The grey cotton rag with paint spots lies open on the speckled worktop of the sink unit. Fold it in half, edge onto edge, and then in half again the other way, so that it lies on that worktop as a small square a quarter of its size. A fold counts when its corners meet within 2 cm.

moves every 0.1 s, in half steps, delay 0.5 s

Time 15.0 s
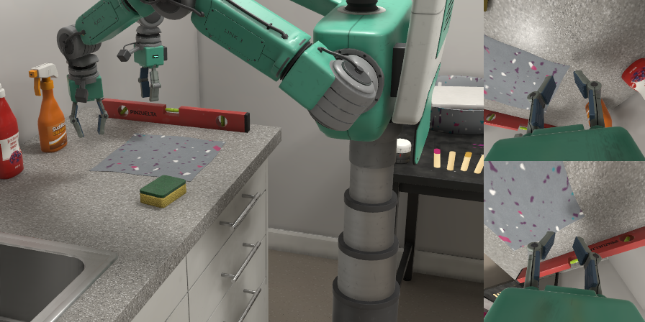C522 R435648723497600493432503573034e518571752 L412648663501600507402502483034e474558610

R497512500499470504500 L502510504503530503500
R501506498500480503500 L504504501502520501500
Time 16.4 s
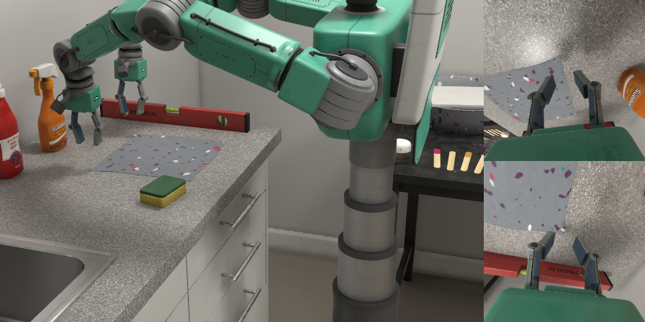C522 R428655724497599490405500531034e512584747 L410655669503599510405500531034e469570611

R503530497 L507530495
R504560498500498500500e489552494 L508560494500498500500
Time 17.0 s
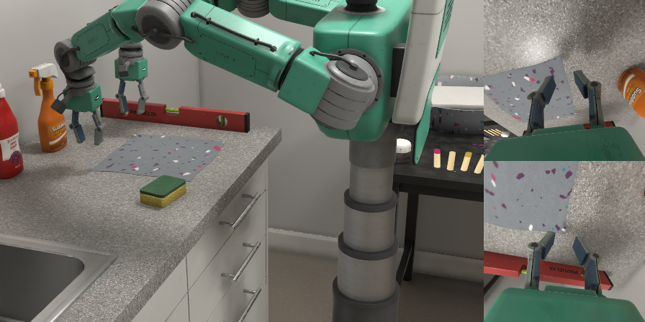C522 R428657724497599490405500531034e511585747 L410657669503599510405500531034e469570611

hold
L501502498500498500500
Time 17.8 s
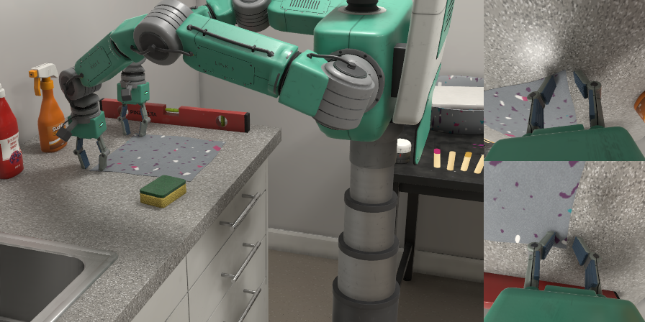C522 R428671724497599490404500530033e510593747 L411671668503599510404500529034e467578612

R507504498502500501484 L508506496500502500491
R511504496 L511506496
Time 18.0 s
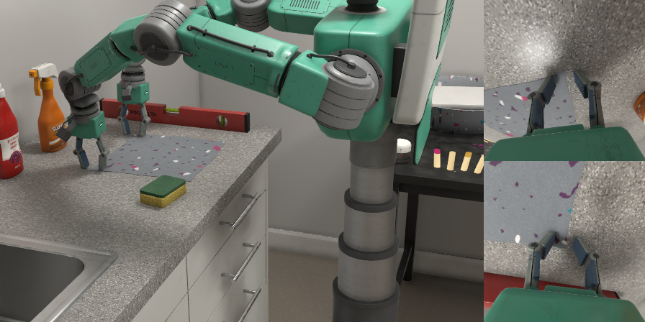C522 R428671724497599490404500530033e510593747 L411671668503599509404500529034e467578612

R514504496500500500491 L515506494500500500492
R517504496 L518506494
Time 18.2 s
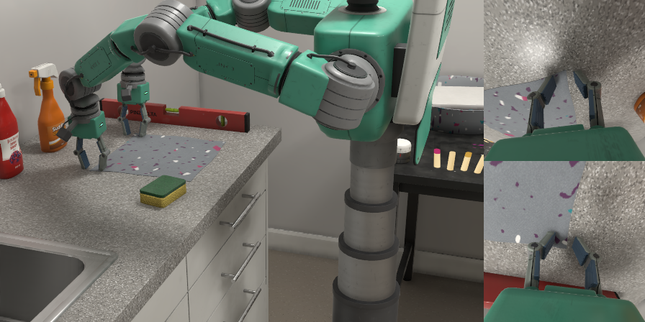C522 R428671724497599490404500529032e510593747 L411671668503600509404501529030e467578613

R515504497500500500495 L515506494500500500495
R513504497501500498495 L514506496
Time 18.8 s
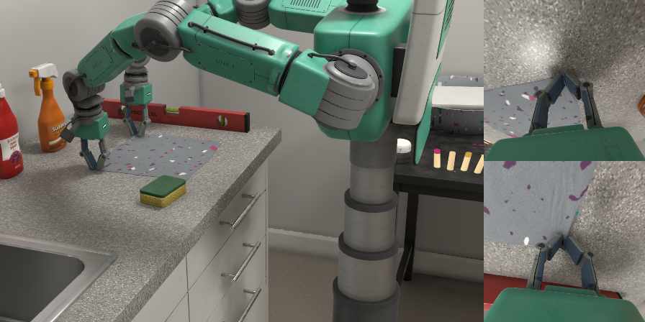C522 R431671723496599490404499529004e512591749 L414672667502600510404499529004e468575612

hold
hold
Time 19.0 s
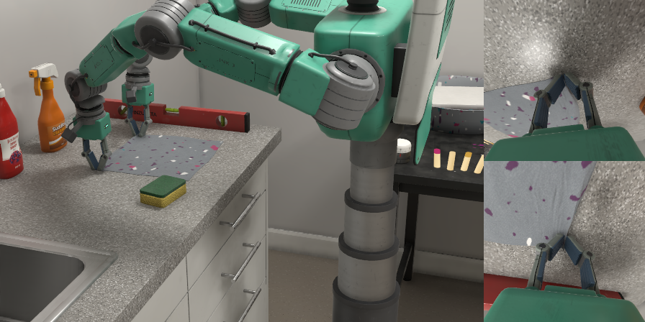C522 R432671723496600491404499529004e512590749 L415672667502600510404499529004e468574612

R508488496 L511492499
R515470491 L520474498
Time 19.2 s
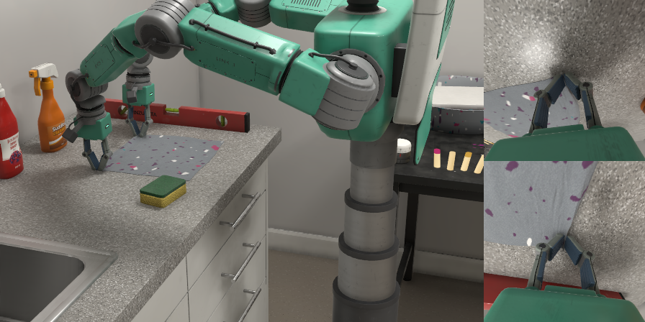C522 R432671723496599490404500529004e512591750 L415672667502600510404499529004e468574612

R529444487500500500490 L531446494
R544428484 L544428487
R558428483 L558426483
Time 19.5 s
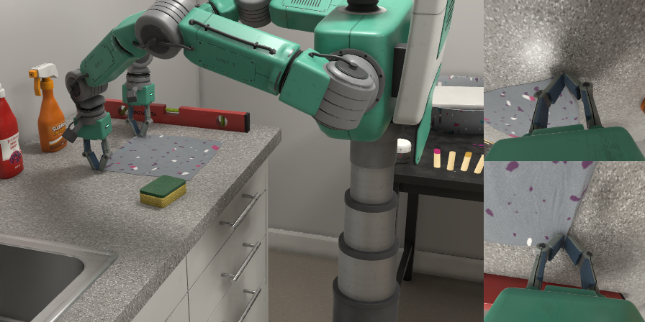C522 R432671723497599490404500529004e512591750 L415672667502600510404499529004e468574612

R568438481e533448532 L568438481
R575454479e533458532 L572452479
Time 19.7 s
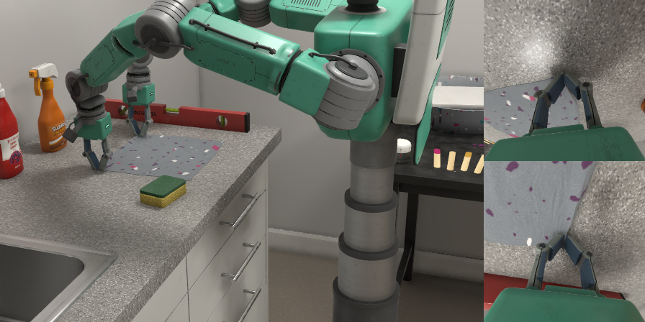C522 R432670722497599490404500529003e513588751 L416671667503600509404500529003e469571611

R579466477e532460527 L578466478
R583482475e531468525 L582480477
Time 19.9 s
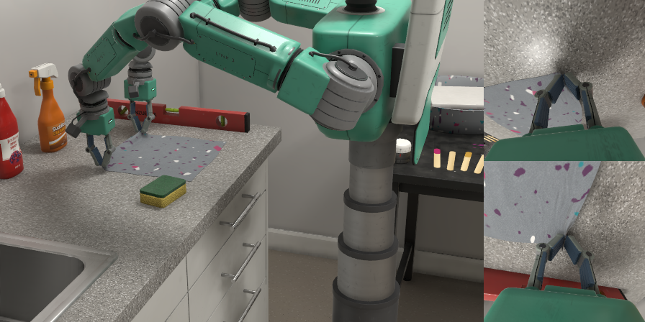C522 R437662720497599490404500529003e515581754 L420662666503600509404500529003e471563609

R586496475e528474523 L584494474
R584514476e523484519 L581512474
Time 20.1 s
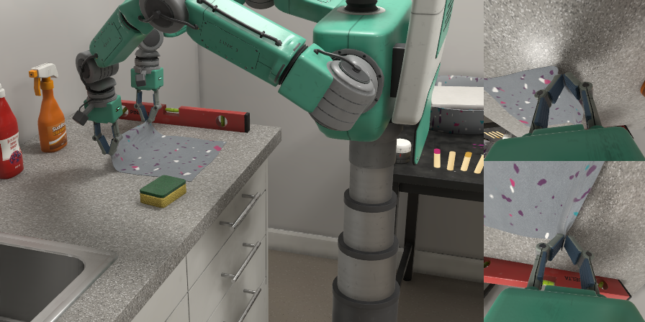C522 R444655718496599490404499529003e520574758 L427656664502600510404499529003e475554606

R578526478e515492513 L577526476
R565536481e506502508 L565536478
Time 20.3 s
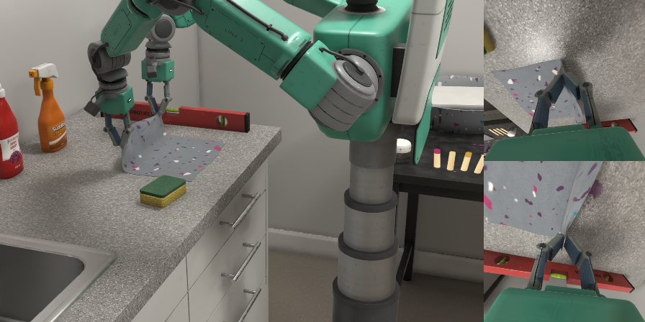C522 R452652716496599490404500529003e524569761 L436652662502600510404499529003e479547604

R550538487e499508504 L548538483
R533534491e493514502 L531534487
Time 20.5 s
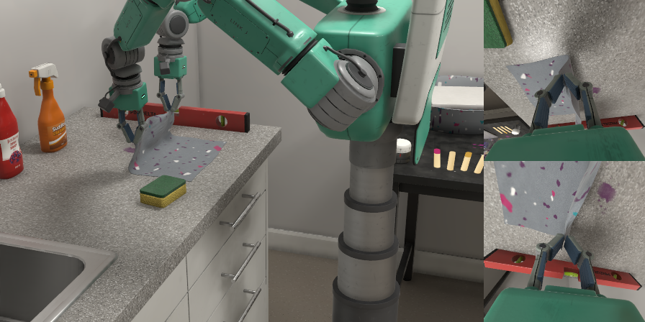C522 R462651713496599490404499529003e528565764 L445651659502600510404499529003e483541602

R521526494 L519526493
R511512496 L509512495
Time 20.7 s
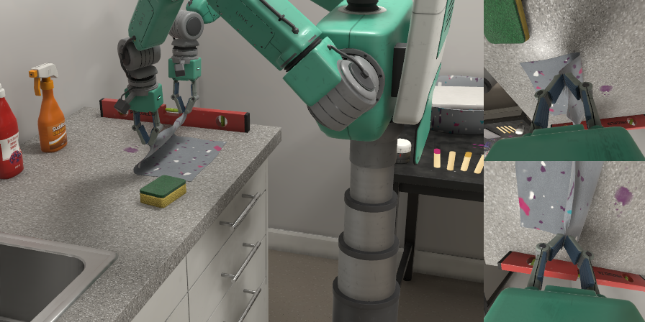C522 R468653711497599490404500529003e530563766 L451653657502600509404499529003e486539603

R505502497 L505502497
R503496497502500501500
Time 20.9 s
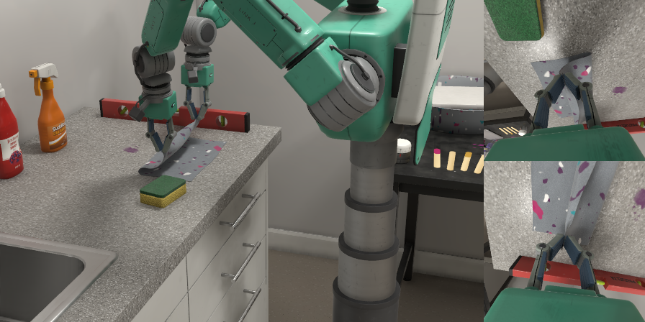C522 R475658710497599490404500529003e531563767 L458658655502600509404500529003e487539604

hold
hold
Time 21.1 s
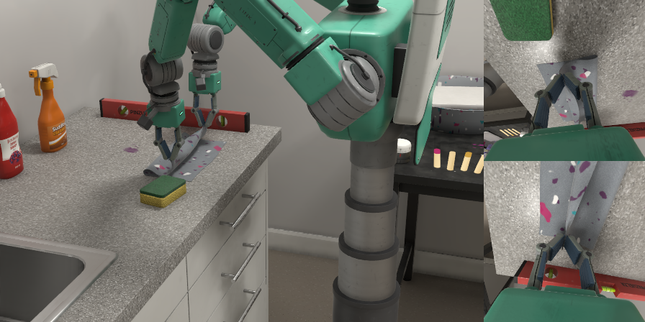C522 R478662709497599490404500529003e530564767 L460661654503600509404500529003e486539606

hold
hold
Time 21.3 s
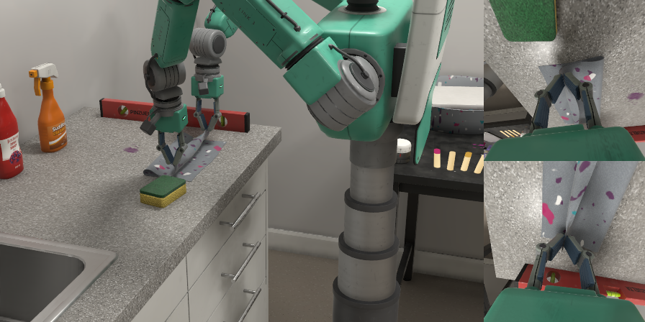C522 R479663709497599490404500529003e530564767 L461663654503600509404500529003e486540606

R498498499 L500498497
hold
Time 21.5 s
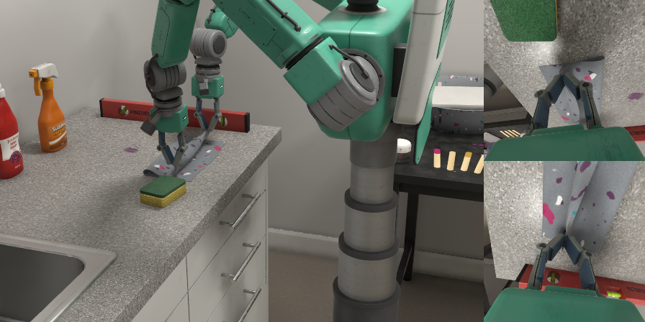C522 R479663709497599490404500529003e530564766 L461663654503600509404500529003e486540606

hold
hold
R516510493 L514510493
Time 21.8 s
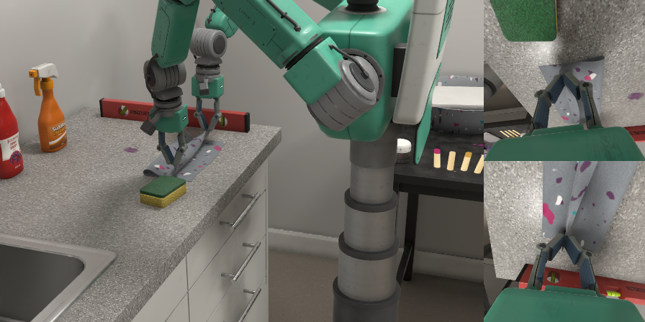C522 R478663709497599490404500529003e530564766 L461663654503600509404500529003e486540606

R527524489 L525524489
R525524489 L522524489
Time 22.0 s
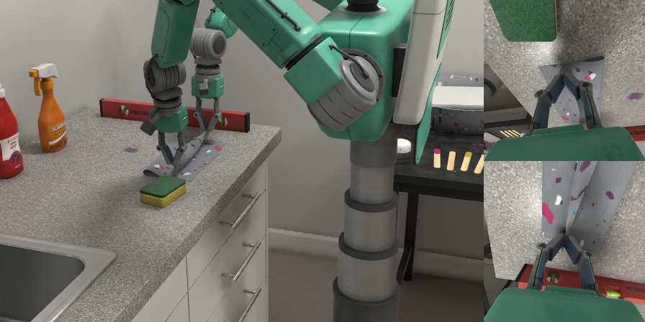C522 R478663709497599490404500529003e530564766 L461663654503600509404500529003e486540606

R514514493500498500510 L512514495500498500510
L505506497
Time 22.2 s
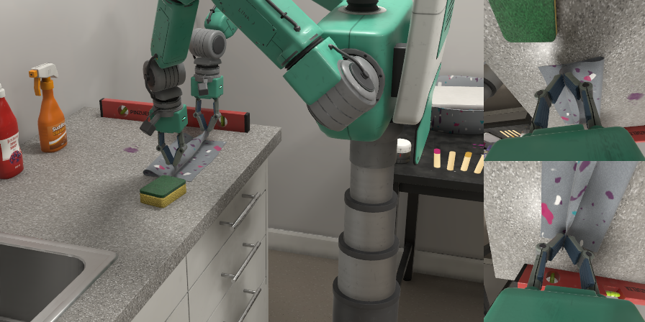C522 R478663709497599490404500529003e530564766 L461663654503600509404500529003e486540606

R501500498500500500500
hold
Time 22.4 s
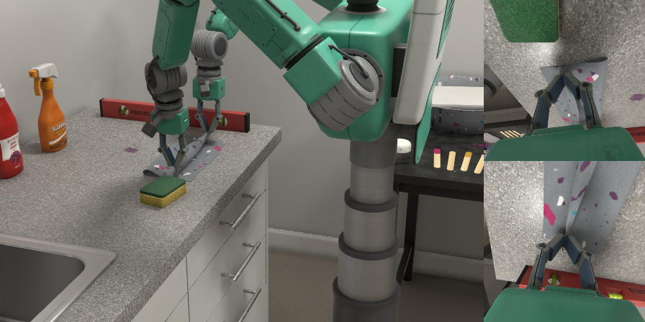C522 R481666708497599490404500529003e529564766 L463666653503600509404500529003e486540607

hold
hold
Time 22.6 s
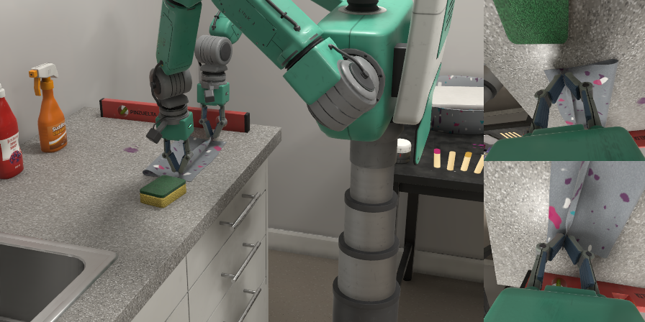C522 R482668707497599490404500529003e529565765 L465668652503600509404500529003e486541608

R504496498500500500511 L504496498502500501511
R511492496 L510492498
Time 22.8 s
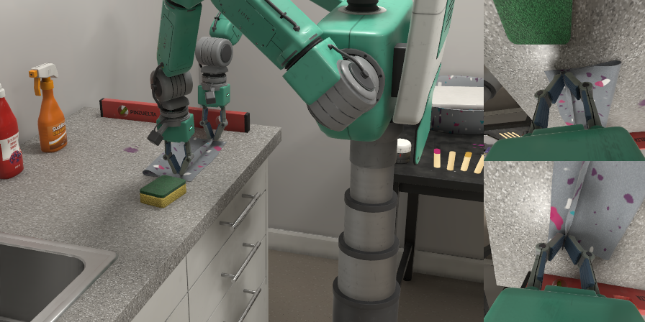C522 R482668707497599490404500529013e529565765 L465668652503600509404500529013e486541609

R515484494500500500505 L515486494500500500506
R516470493 L518470494
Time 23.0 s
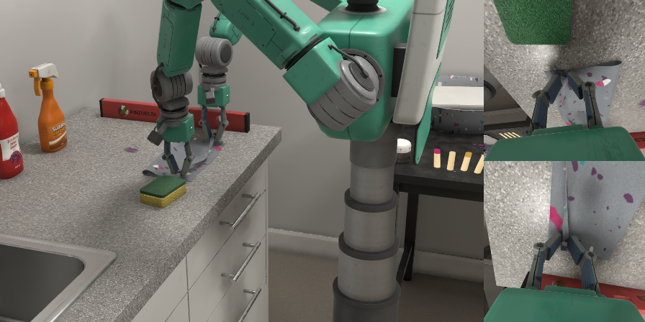C522 R482668707497599490404500529013e529565765 L465668652503600509404500529013e486541609

R516460493e517486511 L515460494
R511470496 L509470495
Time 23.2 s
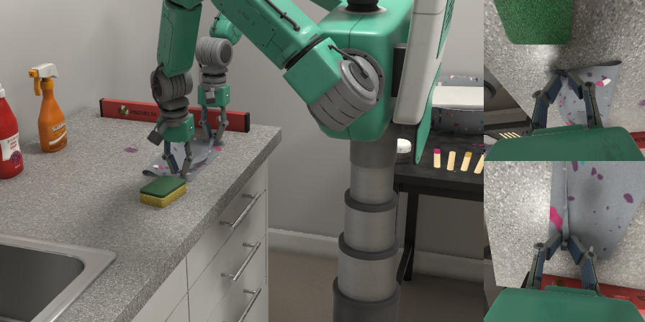C522 R482668707497599490404500529024e529565766 L465668652503599510404500529024e486541609

L505488497
hold
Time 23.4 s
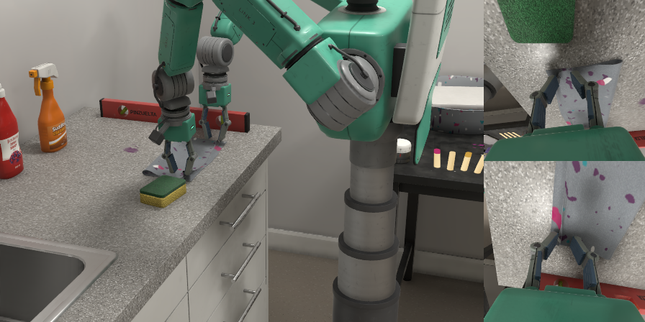C522 R484666707497599490404500529030e530564766 L467666652503600509404500529030e487540608

hold
R485504506502500501483 L486502499500502503483
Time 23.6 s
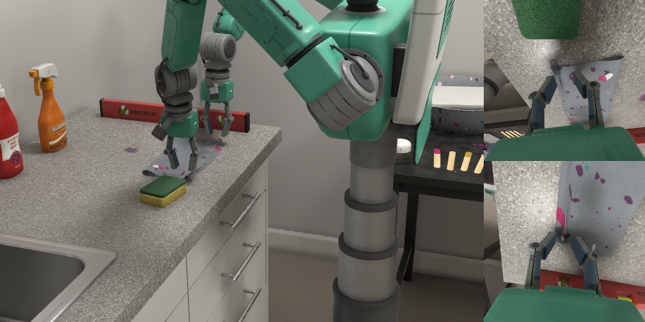C522 R485663706497599490404500529029e531562767 L468663651502599510404500529030e490537606

R470510514502500504500 L473508498
R465520518501502506500 L469518500502500504500
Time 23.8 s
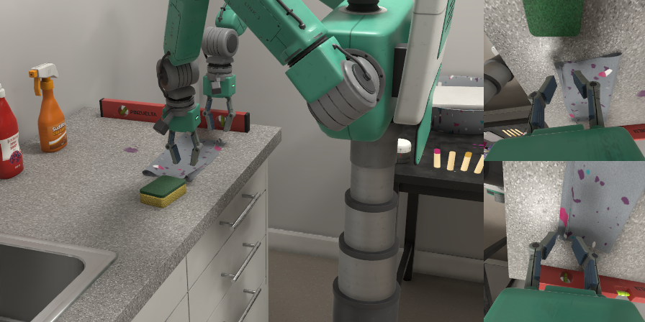C522 R486661706497599490404500529029e532561767 L468661651502600510404500529030e490536606

R472526515501500506500 L474526500503500505500
R489526507502500504500 L491524498
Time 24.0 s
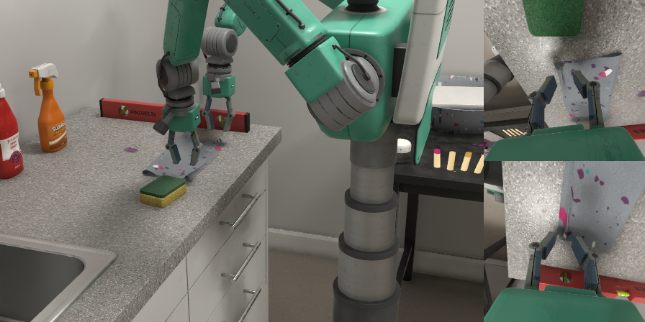C522 R485662706497599490404500529030e532561767 L468662651503600510404500529030e490536606

R504520498 L507518495500500503500
R515510491 L514510493
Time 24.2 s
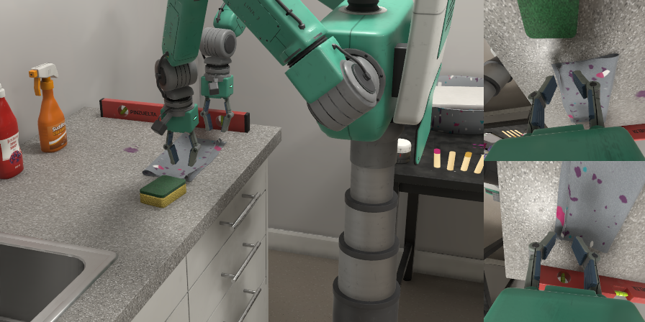C522 R481664709495599491404498529014e531562767 L464663651501600510404498529030e489537606

R519502493 L516504493
R521498494e502504504 L516500493
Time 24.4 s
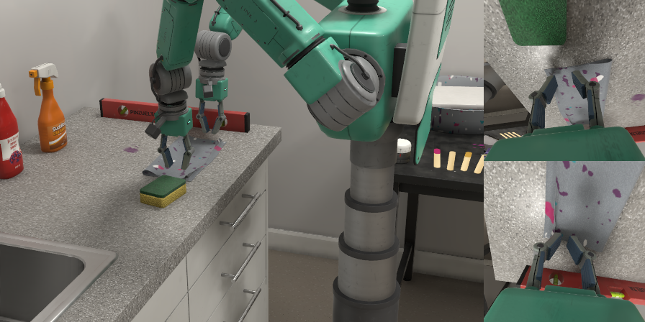C522 R479666710494599490404497529012e530565767 L462666652500599511404497529013e487540607

R522496492 L516500493
R522498492 L518502494
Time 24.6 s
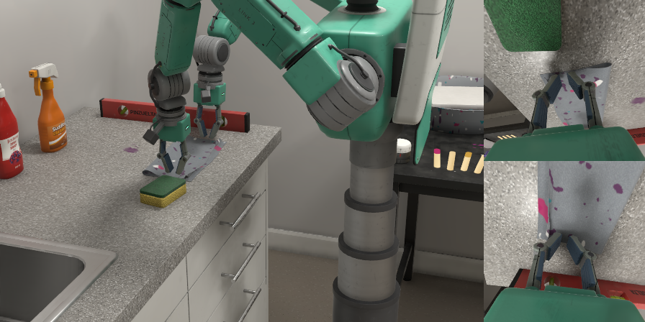C522 R479669710493599491404496529012e529565766 L463668651499599511404496529013e487541608

R518500494 L518504494
R512506495 L511508496
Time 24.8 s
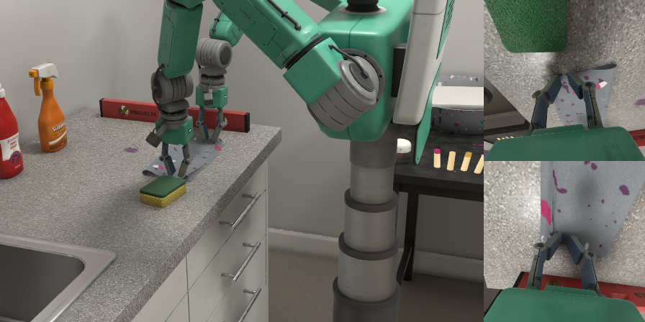C522 R481670709493599491404496529013e529565766 L464669651499599511404496529013e487541609

R507510495 L505512497
R503508497 L503508497
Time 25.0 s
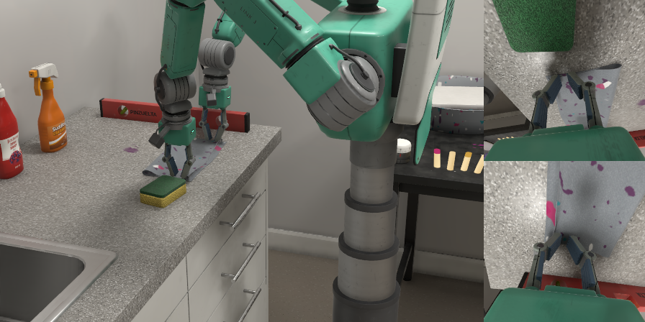C522 R483670709493599491404496529013e530565766 L465669650499599511404496529013e488540610

hold
hold
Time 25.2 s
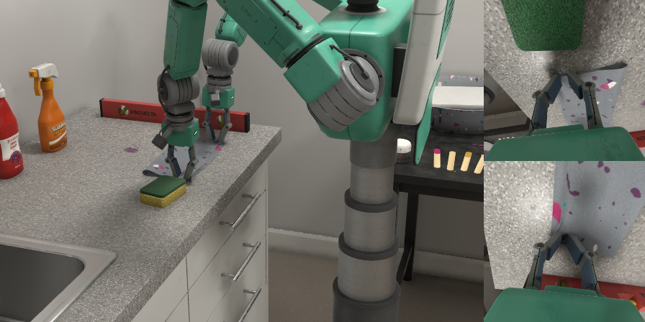C522 R485670708493599491404496529013e530564766 L467670650499599511405496529013e488540611

hold
hold
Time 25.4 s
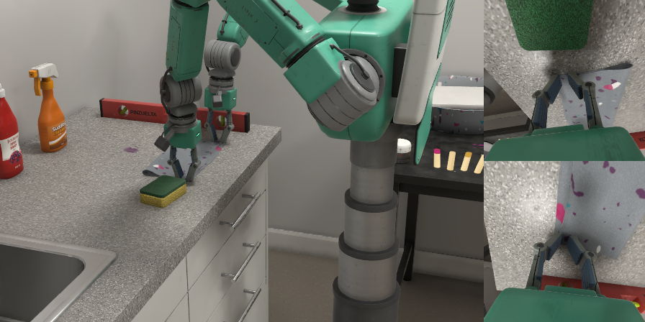C522 R485671708493599491404496529012e529564766 L468671650499599511404496529013e488541611

hold
R501494498498508499500 L500494503498508499500
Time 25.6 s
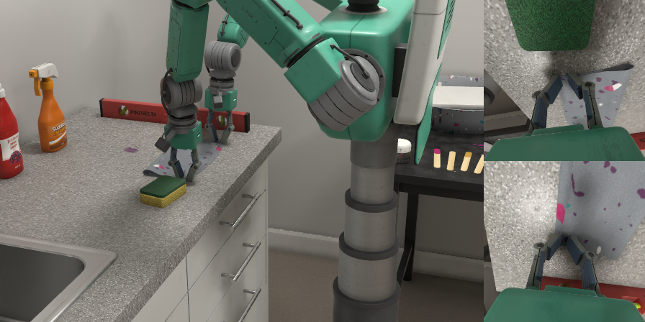C522 R486671708493599491404495529012e529564766 L468671650499599511404496529012e488541612

R501484498498516499500 L500482510498516499500
R501474498498530499500 L500474526498530499500
R503470497498540499500e508482499 L500470534498540499500
R503480497499528502500 L501480524498528499500e475514480
